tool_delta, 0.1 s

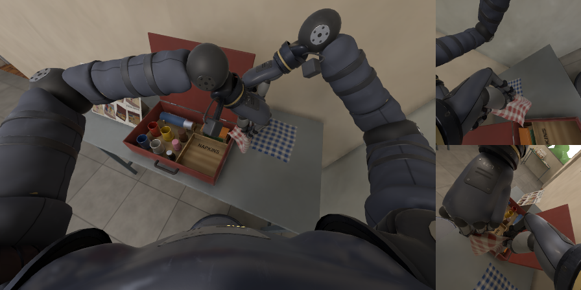R 99 325 347, -1 100 -6, -98 0 17, 0, tips 14 40 125, 25 48 125, 6 50 126, -10 43 56, -22 42 51. L 90 338 255, 2 98 18, -99 0 11, 0, tips 14 -41 124, 25 -49 125, 6 -42 123, -10 -43 56, -22 -42 51. Base. Head -3 58. Camera 727, 0 85 53, 100 0 0

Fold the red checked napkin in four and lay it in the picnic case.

R500500499500500500500t506537480i493483492m498480488r500500500l501499501 L501500500500500500501t505468483i493517491m498511493r500500500l500500501 E500499
